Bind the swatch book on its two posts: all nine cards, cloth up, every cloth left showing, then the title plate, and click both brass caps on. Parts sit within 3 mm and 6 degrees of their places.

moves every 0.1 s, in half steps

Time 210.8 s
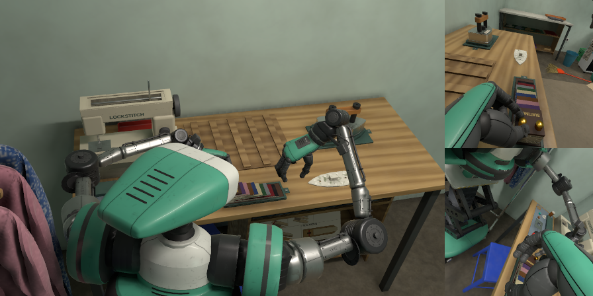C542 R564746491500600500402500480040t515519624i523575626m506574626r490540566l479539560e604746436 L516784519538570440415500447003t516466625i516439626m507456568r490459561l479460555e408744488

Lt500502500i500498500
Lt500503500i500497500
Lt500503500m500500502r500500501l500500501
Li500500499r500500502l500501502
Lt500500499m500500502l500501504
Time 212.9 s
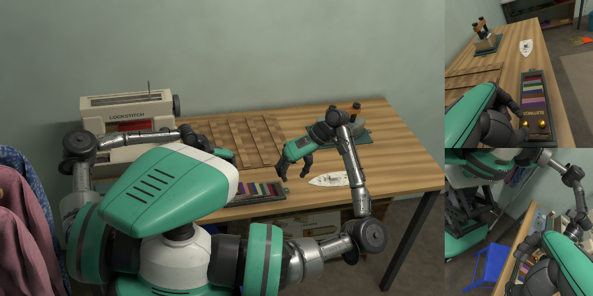C542 R564746491500600500402500480040t515519624i523575626m506574626r490540566l479539560e604746436 L516781519518594472415500447007t515469624i515438625m507456574r490460566l478461559e409724488

L503496492527500517500
L503494495527500517500
L503494495526500519500
L503496495523500516500
L503496495519500512500
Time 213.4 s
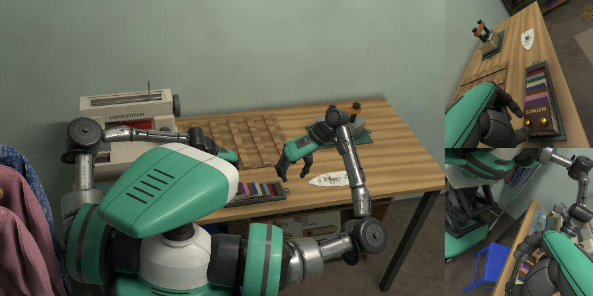C542 R564746491500600500402500480040t515519624i523575626m506574626r490540566l479539560e604746436 L517780518503600495415500447007t515469624i515438625m507456574r490460566l478461559e414712486

L501498498512500507500
hold
hold
L499498497t500497500i500503500
Lt500495500i500505500
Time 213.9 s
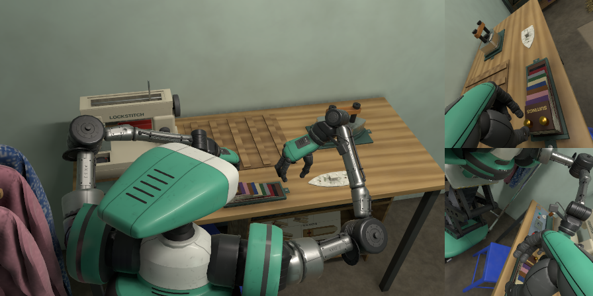C542 R564746491500600500402500480040t515519624i523575626m506574626r490540566l479539560e604746436 L517780518500600500415500447007t515469624i515438625m507456574r490460566l478461559e416710486

Li501505500
Lt500496500i501505500
L500502500t500496500i501505500
Lt500496500i500505500
L498504499t500496500i500505500
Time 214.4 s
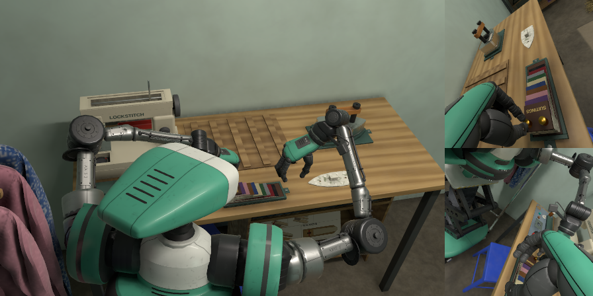C542 R564746491500600500402500480040t515519624i523575626m506574626r490540566l479539560e604746436 L517780518500600500415500447000t515462624i516446626m507456574r490460566l478461559e416710486

L498506499t500496500
L500510500t500497499i501505498
L500512500t501494498i501506498m500500498r500500498l501500499
L500512500t500496499i500502500m500500497l501500498
L498516499t501492498i501505498m500500497r500500498
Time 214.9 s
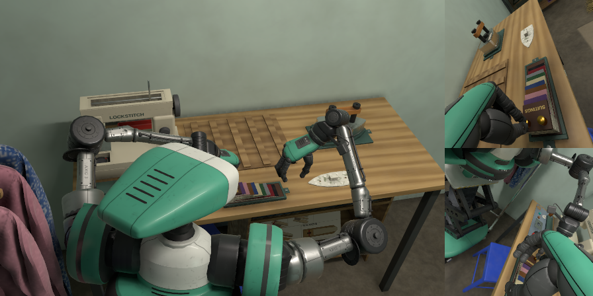C542 R564746491500600500402500480040t515519624i523575626m506574626r490540566l479539560e604746436 L517782518500600500415500447000t515461625i517450625m507456573r490460564l479461558e416711486

L498524499t501489497i502509497m500500497r500499498l500499498e506502501
L497528498
L497530498
L497528498r500500499
hold
L495526497
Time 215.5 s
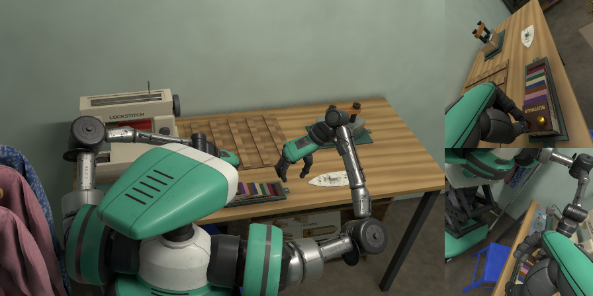C542 R564746491500600500402500480040t515519624i523575626m506574626r490540566l479539560e604746435 L517783518501600501415502447000t515460625i518450625m507456570r490459562l479460556e416711486

L495514497
L497502498
L498492496t501495498i500504498m500500501r499500501
L498486496t500503499i499495500m500500503r500500502l500500502
L499486497t500508500i498488501m499500504r500500502l500501503
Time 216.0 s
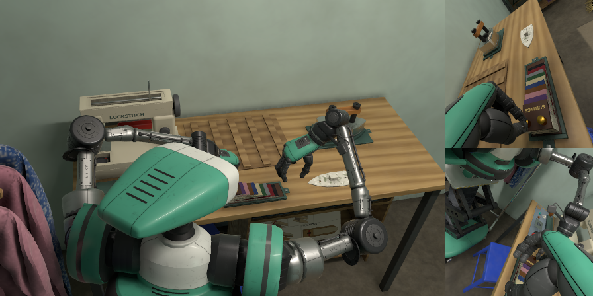C542 R564746491500600499402500480040t515519624i523575626m506574626r490540566l479539560e604746436 L517782518500600500415500447000t515461624i517449625m507456571r490459563l479460557e416710486

Lt500508500i498489500r500500502
Lm500500502r500500502
L500502500
L502508501
L503512502
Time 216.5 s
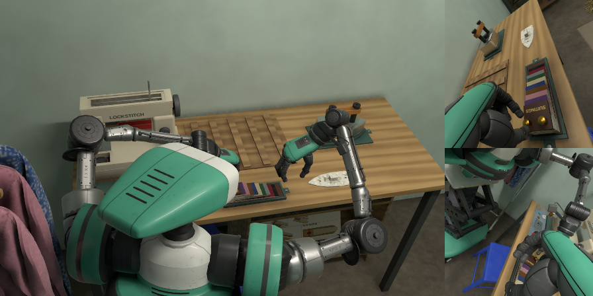C542 R564746491500600500402500480040t515519624i523575626m506574626r490540566l479539560e604746436 L517781518500600500415500447006t515468624i516438625m506456574r490459565l479461559e416710486

L503516502
L500516500
L498512499
L500506500
L501502498
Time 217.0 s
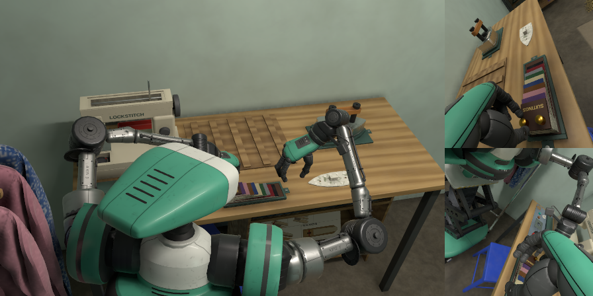C542 R564746491500600500402500480040t515519624i523575626m506574626r490540566l479539560e604746436 L517785518500600500415500447006t515468624i515438625m506456574r490459566l479461559e417712487

hold
hold
hold
Lt500495500i500504500
hold
Lt500497500i500505500
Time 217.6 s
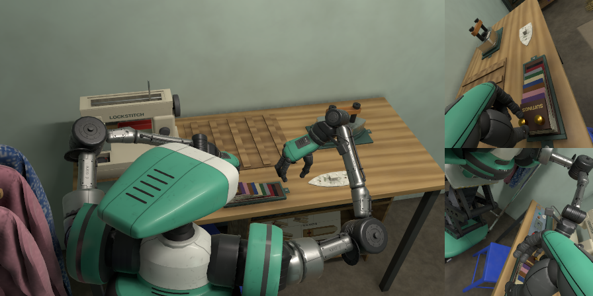C542 R564746491500600500402500480040t515519624i523575626m506574626r490540566l479539560e604746436 L517785518500600500415500447003t515467625i516440626m506456574r490459566l479461559e417712487

Li500502499
Lt501496499i501503499m500500498r500500499l500500499
Lt501494499i501504499m500500497r500500498l500500498
Lm500500497r500500497
Lm500500497l501499498
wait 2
L500498500
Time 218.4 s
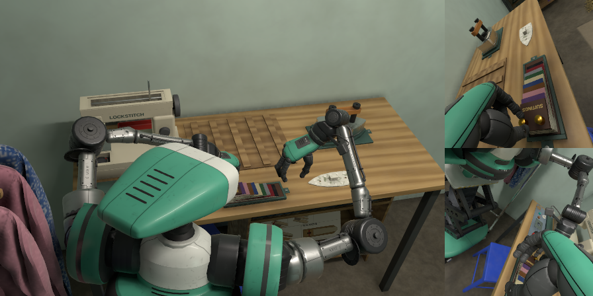C542 R564746491500600500402500480040t515519624i523575626m506574626r490540566l479539560e604746436 L517785518500600500415500447003t515466625i516441626m507456570r490459562l479460556e417712487

L500496500
L500494500
L500494500
L500494500
Le502492497
